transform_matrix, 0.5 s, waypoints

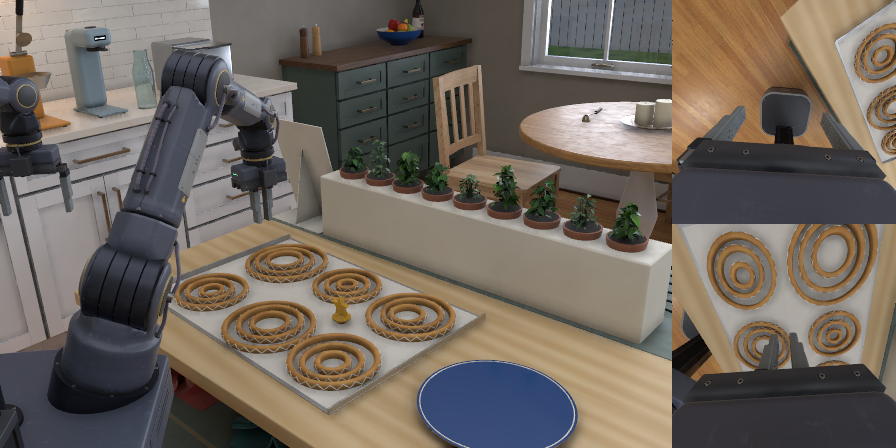R 523 -387 194, -1 0 -100, 55 -83 -1, 15. L 443 49 275, 0 0 -100, 0 -100 0, 110. Base. Camera -877 -462 728, 93 -5 -37, -8 -100 -4
right matrix: 0.832 0.554 -0.010 0.523 0.554 -0.832 0.000 -0.387 -0.008 -0.006 -1.000 0.194; gripper: 0.015
left matrix: 1.000 0.000 -0.001 0.443 0.000 -1.000 0.001 0.049 -0.001 -0.001 -1.000 0.275; gripper: 0.110
base: 0.000 0.000 0.000

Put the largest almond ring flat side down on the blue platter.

right matrix: 0.642 0.767 -0.002 0.595 0.767 -0.642 0.002 -0.369 0.000 -0.003 -1.000 0.051
base: 0.000 0.000 0.001
